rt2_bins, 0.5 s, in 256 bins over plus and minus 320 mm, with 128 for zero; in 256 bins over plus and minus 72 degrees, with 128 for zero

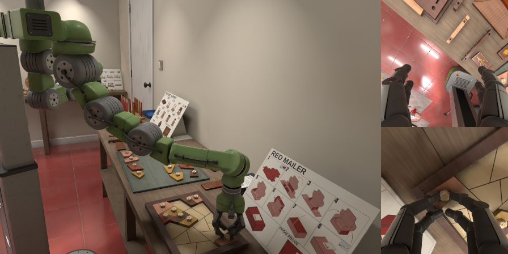R 343 -693 38, 0 0 -100, -64 76 0, 16, tips 18 -15 146, 18 17 146, -18 8 144, -18 -10 144. L 459 461 210, 0 0 -100, 34 -94 0, 126, tips 18 74 147, 18 -74 147, -18 -74 147, -18 74 147. Base. Camera -284 -1114 640, 68 67 -30, 71 -70 4

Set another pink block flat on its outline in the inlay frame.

0 128 128 128 128 128 128 198 128 123 129 128 134 129 128 132 128 128 125 128 128 128 128 128 128 128 0 128 128 128 128 128 128 128 128 128 128 128 128 128 128 128
